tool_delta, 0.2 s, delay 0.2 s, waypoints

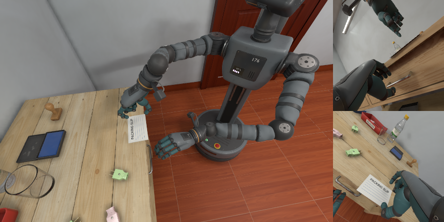R -130 460 349, 1 100 0, -97 1 -24, 39, tips 15 10 115, 15 84 116, 6 44 74, -10 40 66, -21 39 59. L -42 585 260, -73 59 -33, 53 81 26, 35, tips 15 -22 124, 21 -72 125, 4 -72 125, -12 -72 122, -28 -75 109. Camera 668, -3 78 62, 100 3 0

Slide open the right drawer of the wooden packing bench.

R516510526500500505499t500500500i499500500m500500500r500500500l500500500 L509494556505501502499t500500500i500500500m500500500r500500500l500500500
